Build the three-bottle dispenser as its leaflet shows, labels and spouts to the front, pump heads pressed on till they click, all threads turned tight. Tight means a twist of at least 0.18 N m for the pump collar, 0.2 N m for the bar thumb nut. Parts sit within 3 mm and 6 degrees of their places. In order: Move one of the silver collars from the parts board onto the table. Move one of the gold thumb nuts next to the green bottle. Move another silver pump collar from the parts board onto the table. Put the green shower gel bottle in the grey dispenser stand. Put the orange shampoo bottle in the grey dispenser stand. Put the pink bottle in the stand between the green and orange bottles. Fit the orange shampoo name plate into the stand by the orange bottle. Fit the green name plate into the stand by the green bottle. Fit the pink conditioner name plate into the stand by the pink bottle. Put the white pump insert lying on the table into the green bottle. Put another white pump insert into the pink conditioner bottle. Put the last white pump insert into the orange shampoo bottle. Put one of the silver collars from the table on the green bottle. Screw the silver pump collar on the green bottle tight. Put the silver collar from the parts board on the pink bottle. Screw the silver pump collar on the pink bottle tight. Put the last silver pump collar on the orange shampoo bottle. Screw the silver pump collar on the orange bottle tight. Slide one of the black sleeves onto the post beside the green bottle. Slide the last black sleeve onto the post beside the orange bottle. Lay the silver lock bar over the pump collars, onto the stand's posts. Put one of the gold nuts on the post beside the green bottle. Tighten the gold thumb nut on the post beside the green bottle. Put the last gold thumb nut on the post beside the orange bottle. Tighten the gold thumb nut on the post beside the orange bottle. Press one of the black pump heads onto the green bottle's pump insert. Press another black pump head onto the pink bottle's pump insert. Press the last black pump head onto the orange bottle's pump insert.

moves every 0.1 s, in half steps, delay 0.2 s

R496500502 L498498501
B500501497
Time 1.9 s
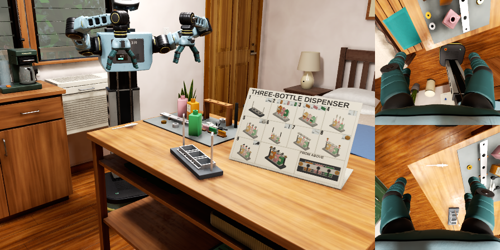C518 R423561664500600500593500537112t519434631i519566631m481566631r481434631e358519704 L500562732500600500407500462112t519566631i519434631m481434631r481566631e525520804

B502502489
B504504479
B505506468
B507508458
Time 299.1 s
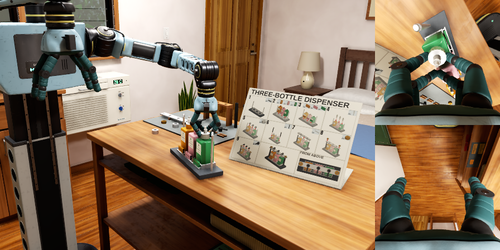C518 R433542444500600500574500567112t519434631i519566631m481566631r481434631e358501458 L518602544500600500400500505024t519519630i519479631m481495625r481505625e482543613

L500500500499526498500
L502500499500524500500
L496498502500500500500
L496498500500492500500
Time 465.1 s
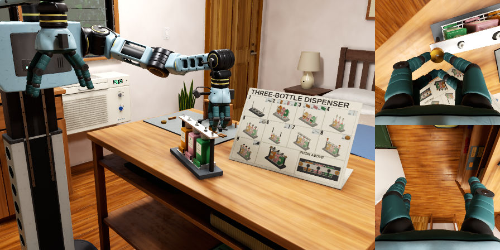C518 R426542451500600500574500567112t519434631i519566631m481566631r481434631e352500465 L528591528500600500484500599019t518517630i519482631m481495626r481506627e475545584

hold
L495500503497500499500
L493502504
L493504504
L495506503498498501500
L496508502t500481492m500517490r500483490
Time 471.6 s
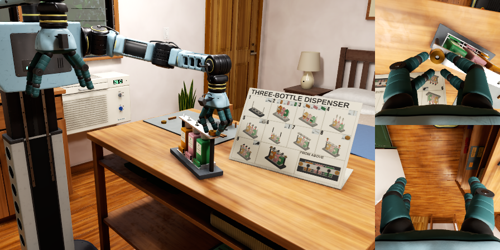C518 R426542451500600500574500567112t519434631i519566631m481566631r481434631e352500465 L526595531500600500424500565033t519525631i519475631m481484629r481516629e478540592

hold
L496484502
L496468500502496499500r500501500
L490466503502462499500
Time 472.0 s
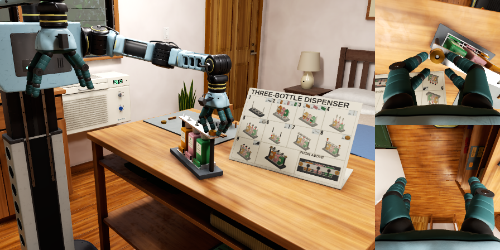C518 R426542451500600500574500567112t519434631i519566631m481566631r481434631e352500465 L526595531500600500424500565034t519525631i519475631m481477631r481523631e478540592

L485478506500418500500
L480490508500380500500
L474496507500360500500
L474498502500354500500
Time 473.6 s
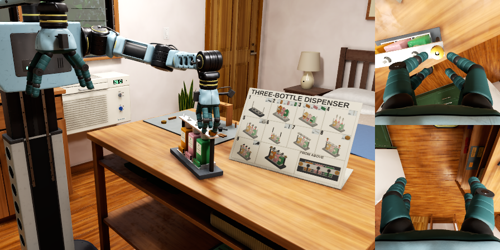C518 R427542451500600500574500567112t519434631i519566631m481566631r481434631e352500465 L519592526500600500532500405033t519525631i519475631m481476631r481524631e478542591

L518506491500350500500
L518500495500350500500
L520498499500350500500
L518498504501350497500
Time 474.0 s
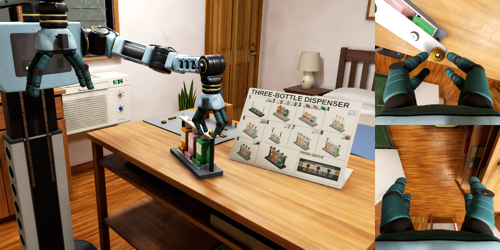C518 R427542451500600500574500567112t519434631i519566631m481566631r481434631e352500465 L521595523500600500591500459033t519525631i519475631m481476631r481524631e476543586

L518498509501350497500
L516498514501350497500e493506483
L514498518499350498500
L510498520499350498500
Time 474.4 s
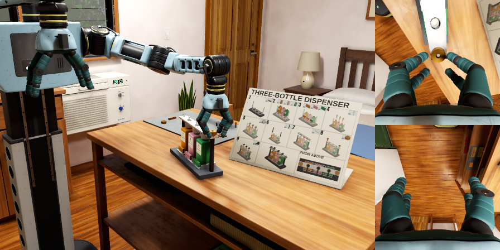C518 R426542451500600500574500567112t519434631i519566631m481566631r481434631e352500465 L525595523500600501592500540033t519525631i519475631m481476631r481524631e476543583

L507500521500350500500
L501500524500350500500
L497504524500354500500
L495504521499388498500
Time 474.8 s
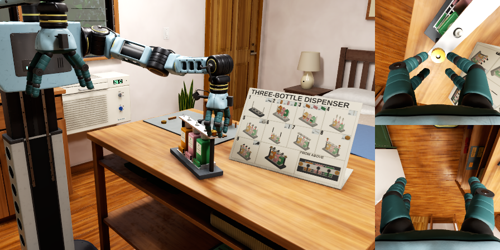C518 R426542451500600500574500567112t519434631i519566631m481566631r481434631e352500465 L527595526500600500533500595033t519525631i519475631m481476631r481524631e475545583

L496502513499432498500
hold
hold
hold
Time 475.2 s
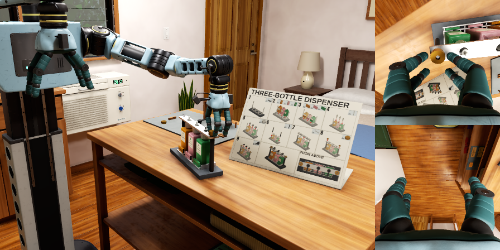C518 R426542451500600500574500567112t519434631i519566631m481566631r481434631e352500465 L527595529500600500468500595033t519525631i519475631m481476631r481524631e475547586

hold
L497498499500502500500t500497500i500504500m500503500r500497500
L499498498498512501500t500496500i500503499m500502500
L498498492498552501500t500496499i500508498m500506499r500493498
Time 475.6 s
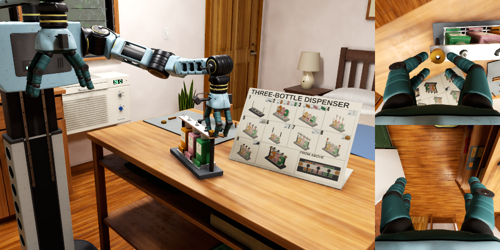C518 R427542451500600500574500567112t519434631i519566631m481566631r481434631e352500465 L527595529500600500463500593033t519525631i519475631m481476631r481524631e475547586

L499498485500594500500t500496500i500505500m500503500r500496500
L496498479500626500500t500501500m500504500r500496500
L493498479500640500500i500503501m500503501r500497501
L490498480500646500500t500501500i500504500m500503500r500496500
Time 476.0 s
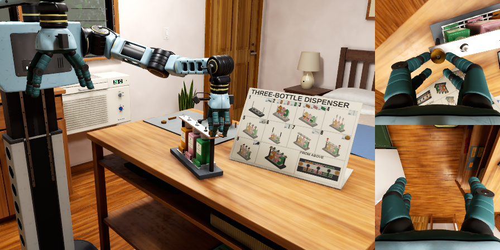C518 R427542451500600500574500567112t519434631i519566631m481566631r481434631e352500465 L528596528500600500493500600023t519521631i519481631m481480630r481519630e475546585

L484498481500650500500i500501500m500504500
L481498485500650500500t500496499i500506498m500504499r500496499
L477496490500650500500t500492497i500512495m500510496r500490496
L476496492500650500500t500488496i500518492m500515493r500485493
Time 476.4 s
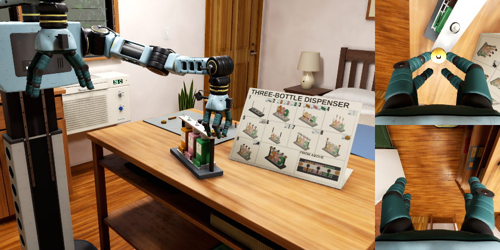C518 R426542451500600500574500567112t519434631i519566631m481566631r481434631e352500465 L526596524499600500567500574024t519522631i519482631m481484631r481515631e475544582

L474498498500650500500i500518492m500513494r500487494
L474496502498650501500t500489497i500519492
L474496507498648501500t500490497m500506498r500494498
L477496512498648501500
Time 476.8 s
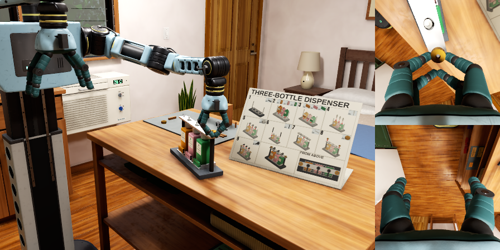C518 R426542451500600500574500567112t519434631i519566631m481566631r481434631e352500465 L523596523500600501600500501020t519519630i519483631m481494627r481506627e475544583

L479498516500650500500e504504525
L482498518500650500500e504502525
L486498521500650500500e504502525
L491496522500650500500
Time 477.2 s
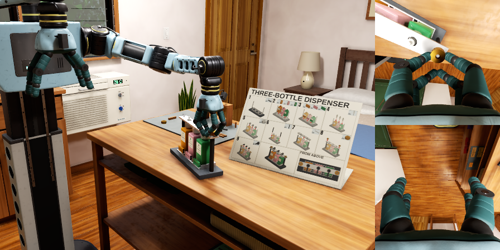C518 R426542451500600500574500567112t519434631i519566631m481566631r481434631e352500465 L519596524500600500569500428020t519519630i519483631m481494627r481506627e477544588

L496496522500650500500
L500496522498650501500
L505496522498650501500
L510496520498650501500
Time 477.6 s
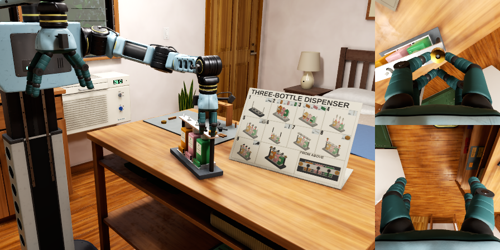C518 R426542451500600500574500567112t519434631i519566631m481566631r481434631e352501465 L518596528500600501494501400020t519519630i519483631m481494627r481506627e477544593

L513496516500650500500
L515498512500650500500
L518496509498650501500
L520496503498650501500
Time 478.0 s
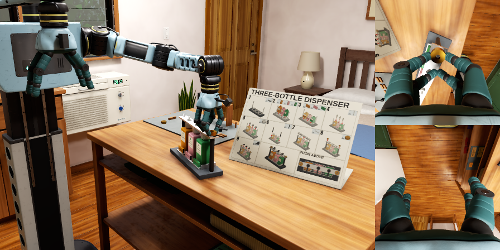C518 R427542451500600500574500567112t519434631i519566631m481566631r481434631e352501465 L520596532499600501422500437020t519519630i519483631m481494627r481506627e478542596

L520496499497650499500
L519496493497650499500
L517496489499642498500
L511496490500604500500
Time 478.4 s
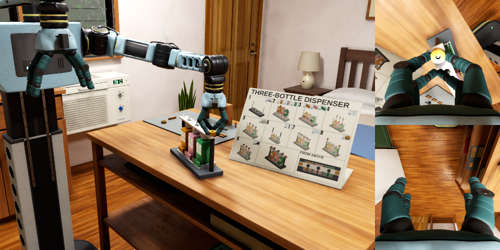C518 R427542451500600500574500567112t519434631i519566631m481566631r481434631e352501465 L524596533499600500401499514020t519519630i519483631m481494627r481506627e478541595

L503496494500560500500
L498496496
hold
hold
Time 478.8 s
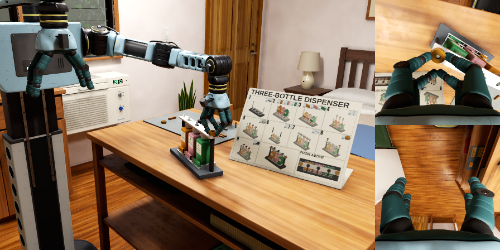C518 R427542451500600500574500567112t519434631i519566631m481566631r481434631e352501465 L526596531499600500423499563020t519519630i519483631m481494627r481506627e478539592

hold
Lt500493498i500515495m500505498r500495498
Lt500498499i500505498m500502499r500498499
Lt500501500i500499500m500499500r500501500
Lt500503500i500497500m500497500r500503500
Lt500505500i500495500m500495500r500505500
Lt500506500i500494500m500488502r500513502
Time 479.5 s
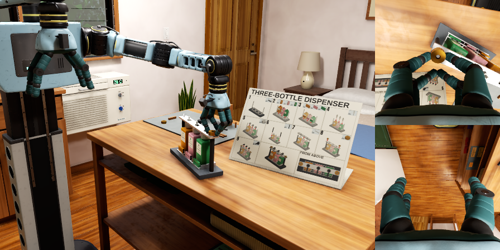C518 R427542451500600500574500567112t519434631i519566631m481566631r481434631e352500465 L526596531499600500424499565022t519520630i519482631m481493627r481507628e478539591

Lt500503501m500487503r500514503
Lt500500501m500489503r500512503
Li500499500m500493502
Lm500496501r500504501
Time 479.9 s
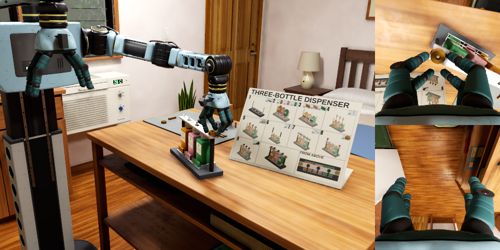C518 R426542451500600500574500567112t519434631i519566631m481566631r481434631e352500465 L526596531499600500424499565033t519526631i519476631m481483629r481517629e478539591

L496496502
L496480502m500498500
L495466503499492498500r500501500
L489468506500454500500
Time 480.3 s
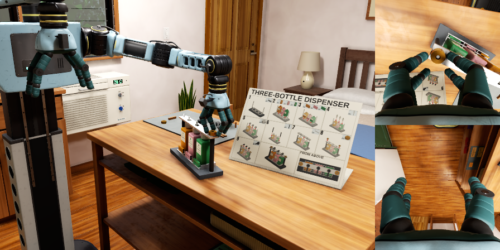C518 R427542451500600500574500567112t519434631i519566631m481566631r481434631e352500465 L526596531499600500424499565033t519525631i519475631m481477631r481523631e478539591

L483478507500410500500
L479490507500376500500
L473496505500360500500
L474498502500352500500
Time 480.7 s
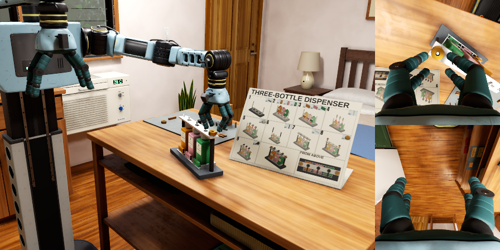C518 R426542451500600500574500567112t519434631i519566631m481566631r481434631e352500465 L525591532500600500412500548033t519525631i519475631m481476631r481524631e479538593

L474498498500350500500
L476498492500350500500
L476498488500350500500
L480498483500350500500
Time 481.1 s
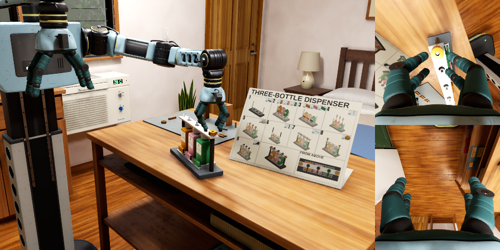C518 R427542451500600500574500567112t519434631i519566631m481566631r481434631e352501465 L522591532500600500404500472033t519525631i519475631m481475631r481524631e479539596

L484498481500350500500
L489498479500350500500
L493500479500350500500e492514468
L498510479500350500500
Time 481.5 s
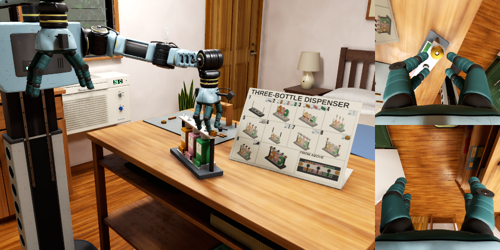C518 R427542451500600500574500567112t519434631i519566631m481566631r481434631e352501465 L519591529500600500455500411033t519525631i519475631m481475631r481524631e479541595

L501518477500350500500
L507520478500350500500
L511518483500350500500
L514510488502350499500
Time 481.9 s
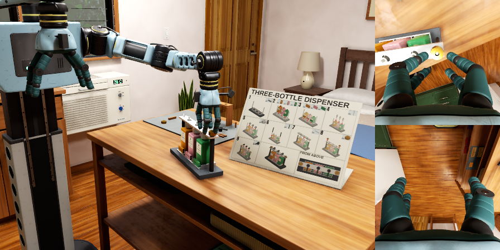C518 R426542451500600500574500567112t519434631i519566631m481566631r481434631e352500465 L519592526500600500536500407033t519525631i519475631m481475631r481524631e477543591

L516504492502350499500
L518500495502350499500
L520498499499350498500
L520498503499350498500
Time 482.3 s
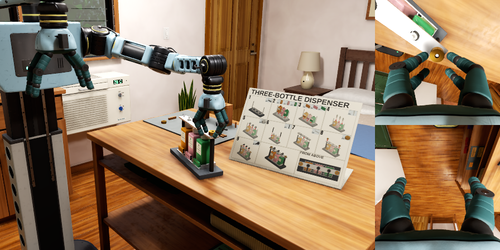C518 R427542451500600500574500567112t519434631i519566631m481566631r481434631e352500465 L521595523499600500593501463033t519525631i519475631m481475631r481524631e476544585

L518498509499350498500
L516498514500350500500
L514498518502350499500
L508498520502350499500
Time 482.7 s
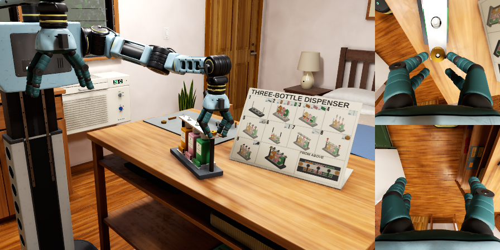C518 R426542451500600500574500567112t519434631i519566631m481566631r481434631e352500465 L525595523500600500590500544033t519525631i519475631m481475631r481524631e475543582

L506498524502350499500
L499502525500350500500
L497504524500358500500e496522513
L495504521500396500500
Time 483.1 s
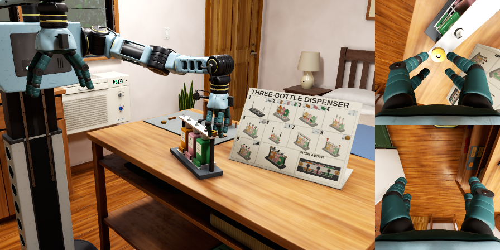C518 R426542451500600500574500567112t519434631i519566631m481566631r481434631e352500465 L527595526500600500529500596033t519525631i519475631m481475631r481524631e475544583

L495502512500440500500
hold
hold
hold
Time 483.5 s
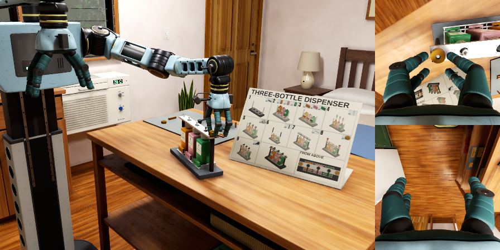C518 R427542451500600500574500567112t519434631i519566631m481566631r481434631e352501465 L528596529500600500467500594033t519525631i519475631m481475631r481524631e475547585

hold
L496498502500504500500t500494500i500506500m500505500r500494500
L497498499499514498500i500510500m500510500r500490500
L496498493499552498500t500494500i500505500r500495500
L497498486499592498500t500499500i500505500m500504500r500495500
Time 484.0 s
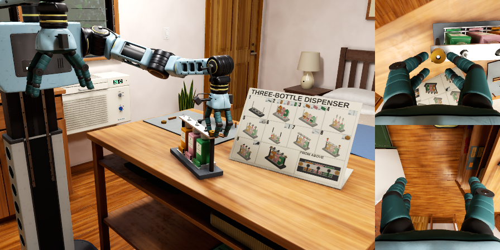C518 R427542451500600500574500567112t519434631i519566631m481566631r481434631e352501465 L527596529500600500463500593031t519524631i519476631m481476631r481523631e475547585

L496498479500626500500t500497499i500504499m500501499r500498499
L493498479500640500500t500493497i500511496m500507497r500491497
L490498480500646500500t500488495i500517493m500514494r500486494
L485496481500648500500t500486495i500519492m500515494r500485494
